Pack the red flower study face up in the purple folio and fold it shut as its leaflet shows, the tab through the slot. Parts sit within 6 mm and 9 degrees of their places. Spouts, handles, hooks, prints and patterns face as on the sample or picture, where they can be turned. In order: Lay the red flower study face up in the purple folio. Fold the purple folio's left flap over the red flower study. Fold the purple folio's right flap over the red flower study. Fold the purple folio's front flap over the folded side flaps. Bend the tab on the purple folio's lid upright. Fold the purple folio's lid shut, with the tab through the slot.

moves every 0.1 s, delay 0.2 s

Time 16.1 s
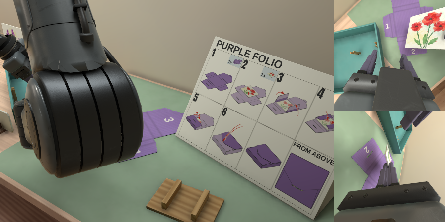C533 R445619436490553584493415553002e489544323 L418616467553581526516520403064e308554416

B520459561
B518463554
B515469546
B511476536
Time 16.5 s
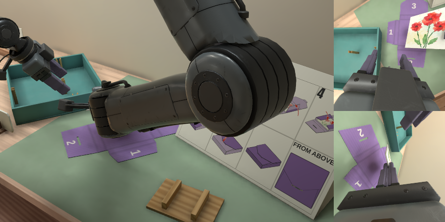C533 R459619442473553580483415550002e524544340 L427616468547581535535520408064e329554396

L498500501500500501500 B507483525
B504490514
hold
hold
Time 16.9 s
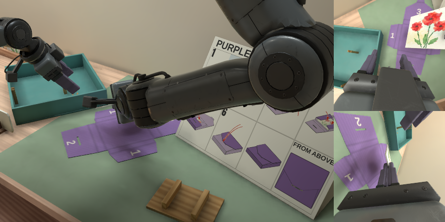C533 R465619446467553578479415549002e538544350 L431616469544581539542520412064e340554389

hold
hold
hold
hold
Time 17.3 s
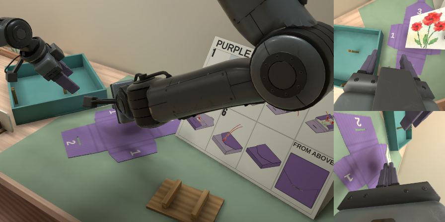C533 R464619446467553578479415549002e538544350 L430616469544581539542520412064e340554389

hold
R499504502
R499509504501500501500
R497517506502500501500
R497524507503500501500
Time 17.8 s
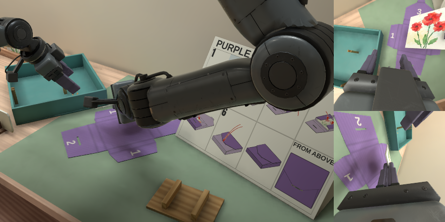C533 R464620446467553578479415549002e537546350 L430616469544581539542520412064e340554389

R497526506503500501500
R499524504503500501500
R499520502502500501500
R500515501501500501500
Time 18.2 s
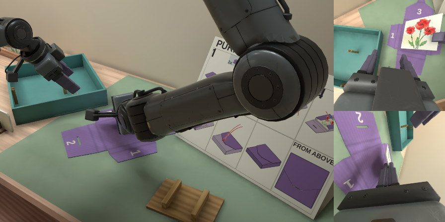C533 R463630449466549580480413545002e532552353 L430616469544581539542520412064e340554389

R500510500
R500507500500501500514
hold
R500501500500500500500
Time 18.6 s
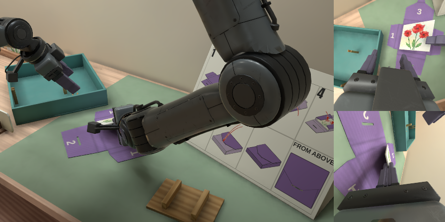C533 R463636449465547581482412543002e529554354 L430616469544581539542520412064e340554389

R501500500
hold
hold
hold
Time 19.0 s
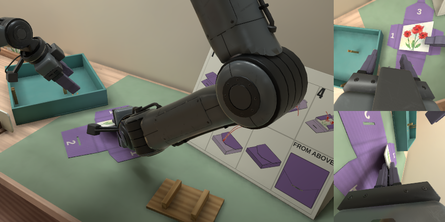C533 R463637449466547581482412543014e529554354 L430616469544581539542520412064e340554389

hold
R501507497493500497500
R503514494486500494500
R503516494484500493500
R503516494484500493500
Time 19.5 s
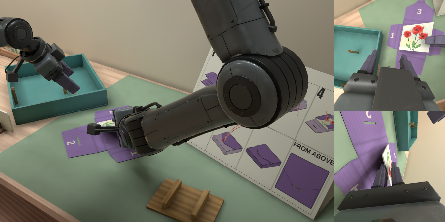C533 R463638449467551579480414547016e529554354 L430616469544581539542520412064e340554389

R502513494486500494500
R502510493489500496500
R503505492494500498500e504499503
R503502492498500499500
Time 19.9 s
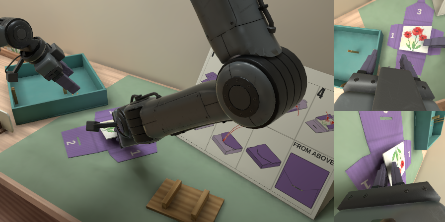C533 R464645446473573563472431567016e529555355 L430616469544581539542520412064e340554389

R504500492
R503498493
R503491497500499499500
R503485501500498498500
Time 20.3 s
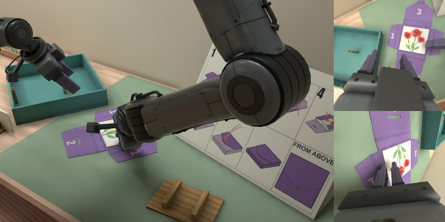C533 R466646442474575561471434569016e531553355 L430616469544581539542520412064e340554389

R503487503500493494500
R502491503501488490540
R502494503501486489540
R503495503501486488540
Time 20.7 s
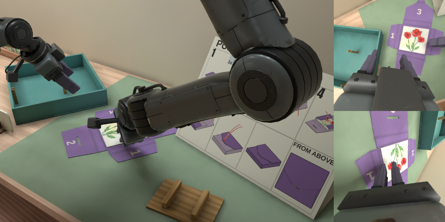C533 R467641442475577559461436566016e534551355 L430616469544581539542520412064e340554389

R503495503501486488540
R503496503501486489540
R504497504501486489540
R504497504501485489534
